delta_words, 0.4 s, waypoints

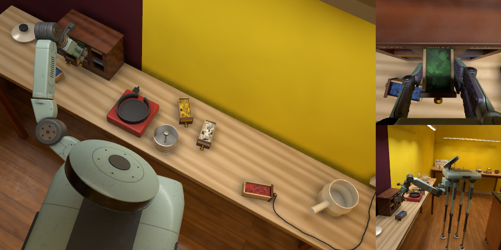R -337 1220 1047, 22 88 42, 88 0 -47, 53. Base. Camera 1377, 10 86 50, 99 -12 0

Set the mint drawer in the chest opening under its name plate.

R near 1 tipaway 0 open 17 B500500500
